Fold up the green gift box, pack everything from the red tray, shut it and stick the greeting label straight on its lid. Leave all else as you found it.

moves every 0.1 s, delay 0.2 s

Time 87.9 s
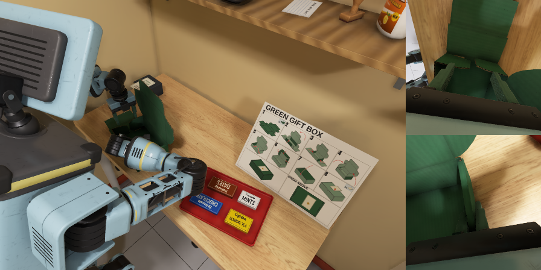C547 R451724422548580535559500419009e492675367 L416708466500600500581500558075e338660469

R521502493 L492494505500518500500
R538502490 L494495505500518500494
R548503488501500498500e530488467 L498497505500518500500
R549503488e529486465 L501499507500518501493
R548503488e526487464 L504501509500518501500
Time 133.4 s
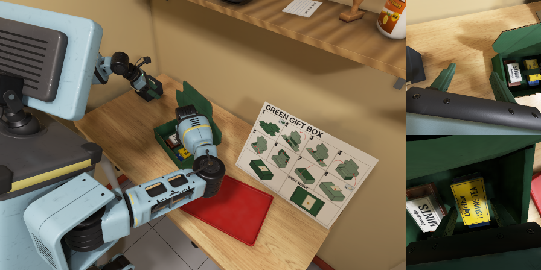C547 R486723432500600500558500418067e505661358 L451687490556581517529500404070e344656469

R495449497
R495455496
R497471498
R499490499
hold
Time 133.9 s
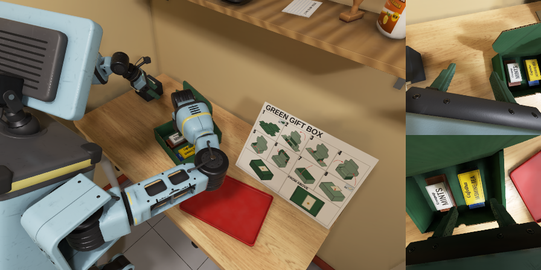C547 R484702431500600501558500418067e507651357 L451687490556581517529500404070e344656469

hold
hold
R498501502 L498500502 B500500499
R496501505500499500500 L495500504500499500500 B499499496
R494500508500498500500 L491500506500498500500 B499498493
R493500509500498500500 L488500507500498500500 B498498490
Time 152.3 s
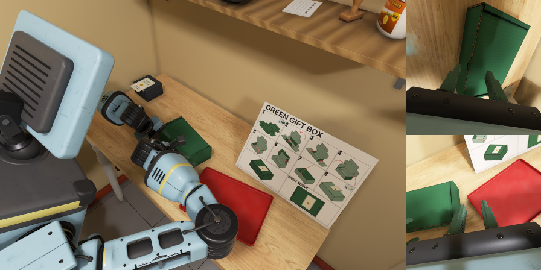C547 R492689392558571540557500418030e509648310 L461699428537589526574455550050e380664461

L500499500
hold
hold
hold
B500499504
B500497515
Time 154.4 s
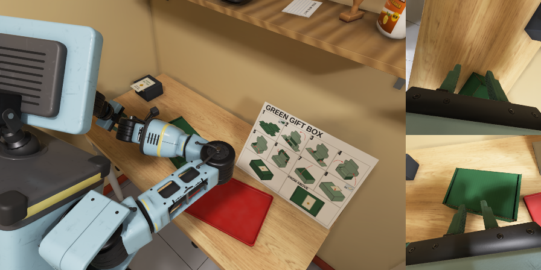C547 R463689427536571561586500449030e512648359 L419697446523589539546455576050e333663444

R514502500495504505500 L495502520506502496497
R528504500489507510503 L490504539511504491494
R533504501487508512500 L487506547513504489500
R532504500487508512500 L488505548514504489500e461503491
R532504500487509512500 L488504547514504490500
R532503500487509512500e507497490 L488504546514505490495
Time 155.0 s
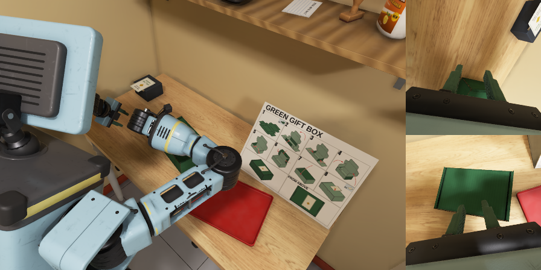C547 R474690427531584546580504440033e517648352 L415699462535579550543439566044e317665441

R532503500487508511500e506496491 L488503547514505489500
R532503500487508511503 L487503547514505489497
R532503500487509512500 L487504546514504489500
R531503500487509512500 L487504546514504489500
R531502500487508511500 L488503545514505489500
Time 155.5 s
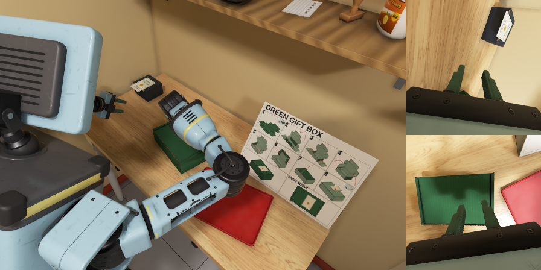C547 R491692427516597519568504427036e520647349 L409701487554556563534417545036e303668435

R529501500488508511500 L487503545514505489495e497522490
R517501500493505507500 L489504546514504489500e505530490
L492508546513504490500e516531493
R500500500 L503514543510503493500
L512518538506501495500
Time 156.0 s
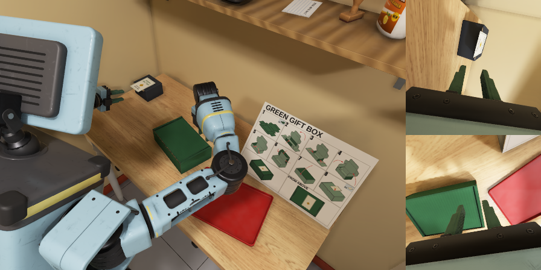C547 R504693427499600500558501419036e518648351 L404703511567527569518404520031e304680430

R501501500 L511514522
L504505508501500499500
L500499501
hold
hold
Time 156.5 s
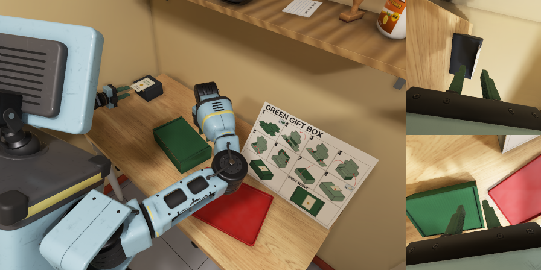C547 R505693427500600500558500419036e518647351 L407709524570517569512402512031e315685432

hold
L509501508
L516500516
L519499518
L514500515
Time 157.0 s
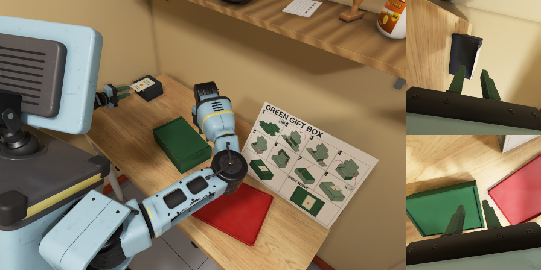C547 R504693427500600500558500419036e518647351 L410709526570517569512402512031e321684434

L508500508
L502499502
hold
L499500500500500500469
hold
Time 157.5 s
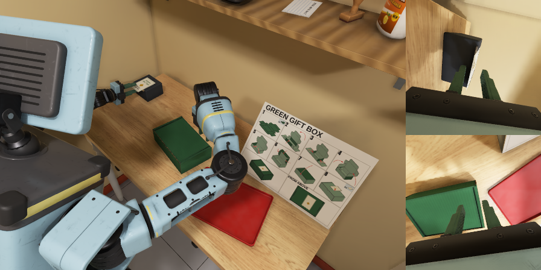C547 R504693427500600500558500419036e518647351 L415709531570517569512402512031e327682436

hold
hold
L500499500
L499494500
L499487500
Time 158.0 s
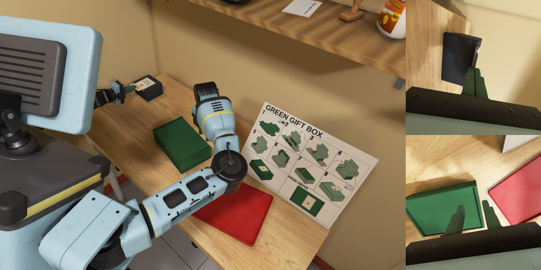C547 R504693427500600500558501419036e518648351 L415709531571517569512401512000e327682436

L498478499
L499469497
L498461497
L497459497
L498474498
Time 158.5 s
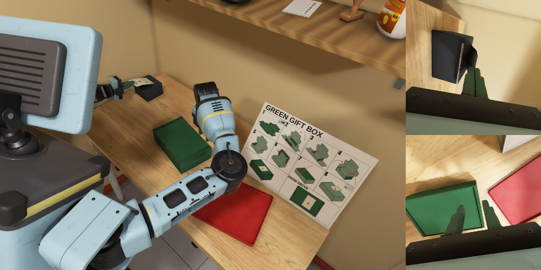C547 R504693427500600500558501419036e518648351 L414698531570517569512402512000e321673439

hold
L501500500
hold
L500500500
hold
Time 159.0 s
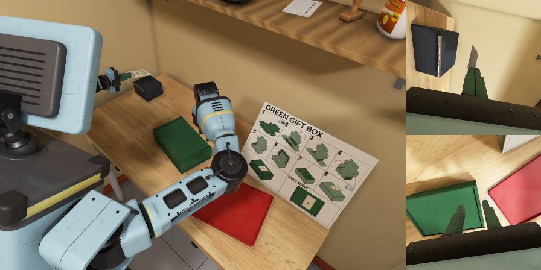C547 R504693427500600500558500419036e518648351 L413689530570517569512402512000e318669440

R500499498 L506500490
R499499494500501500500 L518500472500501500500
R499499493 L527500458500502500500
R500499496 L528499454500502500500
L528500454500503500500e502517493
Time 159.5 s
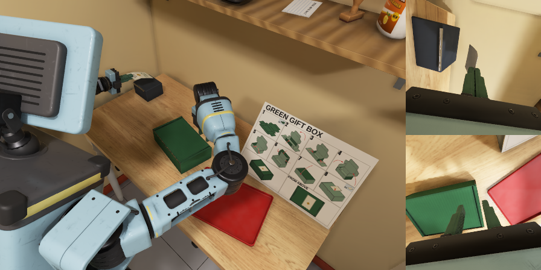C547 R504693425500600500558500418036e519648350 L418689522571518568513402512000e317674438

L529500455e505515494
L529500455501502500500
L529501454500503500500e513523491
L528500455500503500500e515523490
L528501454e517520492
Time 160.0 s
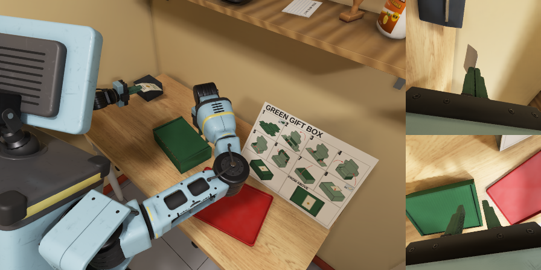C547 R504693425500600500558501418036e519648349 L433689497574518565513402511000e321684434

L528500454500502500500e519517493
L529500454500503500500e521515493
L529500455e523514492
L528501455500502500500e525514491
L528501454500503500500e526514490
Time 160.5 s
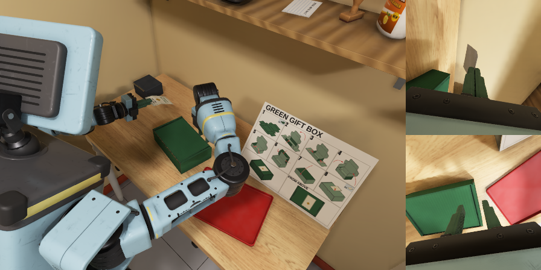C547 R504693425500600500558501418036e519647349 L448688472577518562514402511000e332693429

L529501454500503500500e528514489
L529500454500502500500e530513488
L528500454500502500500e531512486
L527508460500502500500e528512484
L526522472500502500500e523513482
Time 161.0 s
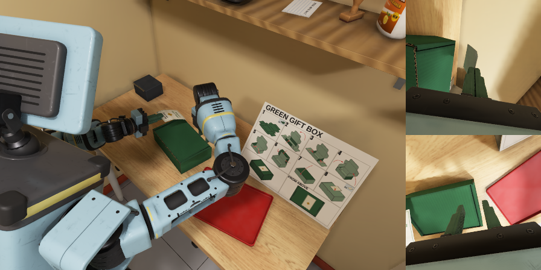C547 R504693425500600500558500418036e519648349 L463688447579518558514402510000e347701423

L520524484e514511485
L509514493
hold
hold
hold
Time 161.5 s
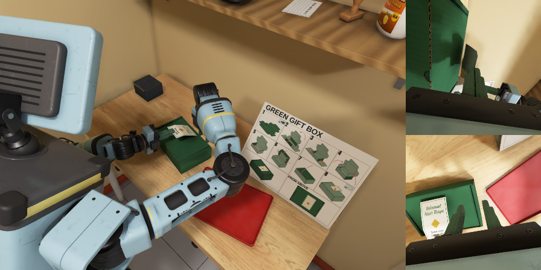C547 R504693425500600500558500418036e519648349 L473696436580517557514402510000e354705417

hold
hold
L500499500
hold
hold
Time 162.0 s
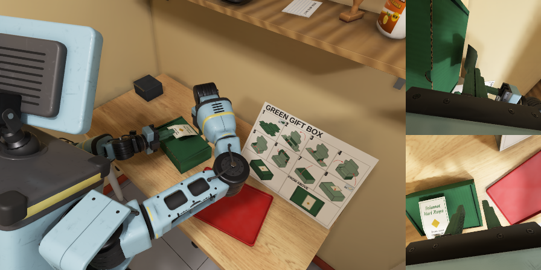C547 R504693425500600500558501418036e519648349 L473696436581517557514402510000e354705417

hold
R505505492 L504504493
R508510488 L507508486
R495513504 L505514487
R477513526e482502527 L500516494e497511487
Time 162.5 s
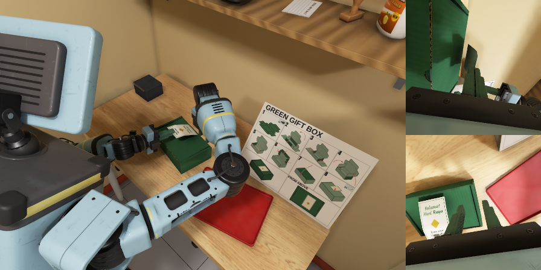C547 R505694422500600500557500418036e521649347 L473697434581518557514402510000e355706415

R467513538 L496518499e494514484
R468513538 L496516499e494511487
R474521530 L497512497e495507492
R480528523 L498509498
R489526513
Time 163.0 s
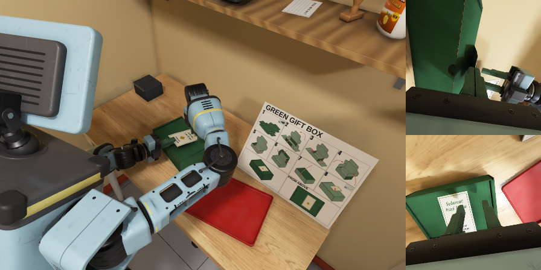C547 R493702437499600500558500418036e508651363 L473705431581517557514402510000e353712408

R496517505
R500507501
hold
R500503500
hold
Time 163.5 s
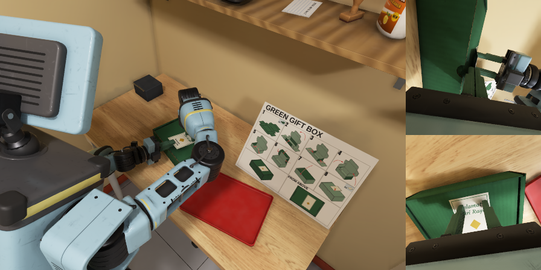C547 R489710442500600500558500418036e504655366 L473707431581517557514402510000e353712408

L500500500500500500514
R500504500 L500498500500500500512
L500497500
R500505500
L498499498
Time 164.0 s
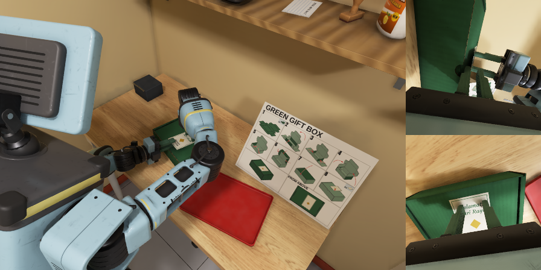C547 R489710442500600500558500418036e504655366 L473706431581517557514402510012e353712408

L488499491
L478499487499500501503
L477495499495500506500e484494513
R500504500 L480489514491500512504
R499499499 L481486522489500515500
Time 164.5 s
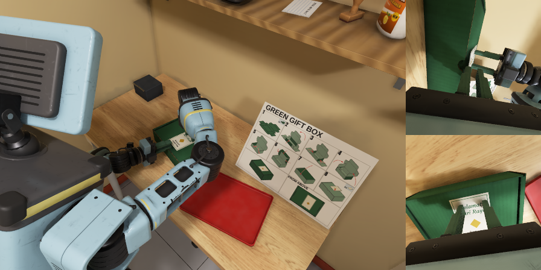C547 R489710442500600500558500418036e504655366 L466705427580520556516402512015e347713409

R497495498 L481486523489500516504
R491494494 L480485529489500516500e499469532
R487497490500500500500 L480486535489500515506e497467532
R490505492 L480488542489500515500e496467528
R496511496 L480490546490500514505e497469524
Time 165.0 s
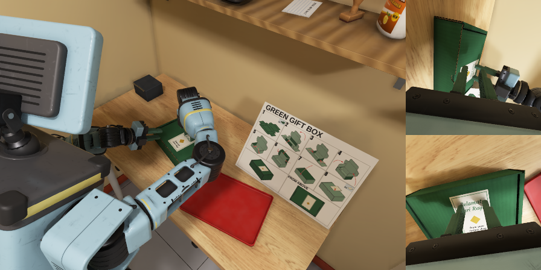C547 R486709440500600500558500418036e506654365 L456698441570551550542414529029e346698426

L481489549490500513500e498469522
L481491548490500513506e500470519
R499499499 L481490547491500512500e504469516
R497495498 L482490544491500512500
R492494494 L488493528
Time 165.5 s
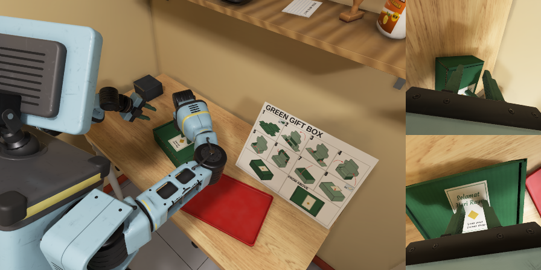C547 R485711439500600500558500418036e506655364 L446693466554575538561434543040e346681437

R487498491 L496498509498500502500
R489505493
R496509497
R500508499
R500504500
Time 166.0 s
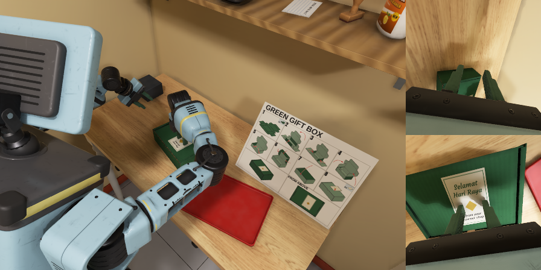C547 R480710435500600500558500418036e507656363 L442690476547582532567443547040e347676439

R500499499
R498495498
R492494494
R486498490
R489505492e502501498
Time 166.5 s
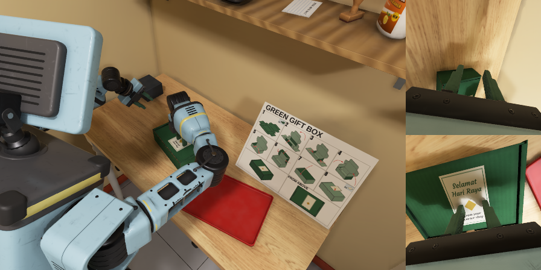C547 R479709435500600500558500418036e508656363 L442691476547582532567443547040e347676439

R496510497e500501501
R499507500
hold
R500499500
R499494499
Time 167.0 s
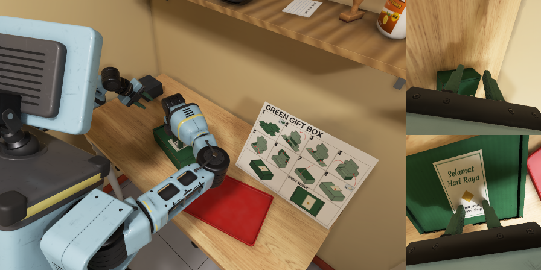C547 R476711432500600500557500418036e508656362 L442690475548582533567442547040e347677439

R492494495
R487498491
R489505493
R496509497 L500500500
R499508499
